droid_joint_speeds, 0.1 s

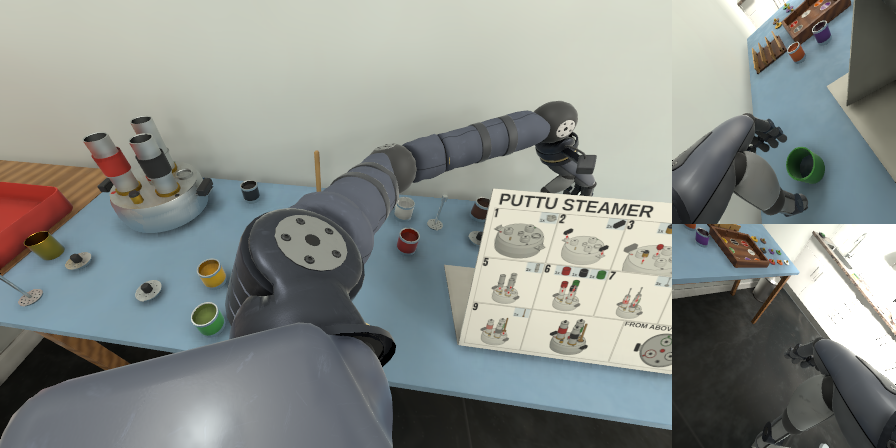R joints 98 88 -72 119 -96 81 -149, 451 -401 265, 0 0 -100, 100 0 0, 96, tips 15 -12 123, 21 106 124, 4 106 125, -13 107 122, -28 104 102. L joints 67 50 -49 66 73 -67 -10, 678 403 118, -1 0 -100, -96 29 0, 73, tips 15 -2 125, 21 -91 126, 4 -91 125, -12 -92 122, -28 -93 108. Torso joints 625. Base. Head 75 45. Camera 71 79 538, 18 68 -71, 97 -26 0

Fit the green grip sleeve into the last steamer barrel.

[0.00, 0.01, 0.00, 0.02, 0.00, 0.00, 0.01, 0.00, 0.000, 0.000, 0.000, 0.000, 0.000, 0.000, 0.000, 0.000, 0.000, 0.000, 0.000, 0.000, 0.000, 0.000, 0.000, -0.03, -0.23, 0.02, -0.44, 0.06, 0.15, -0.35, 0.23, 0.000, 0.000, 0.000, 0.000, 0.000, 0.000, 0.000, 0.000, 0.000, 0.000, 0.000, 0.000, 0.000, 0.000, 0.000, 0.002, 0.000, 0.000, 0.00, 0.00, 0.00]
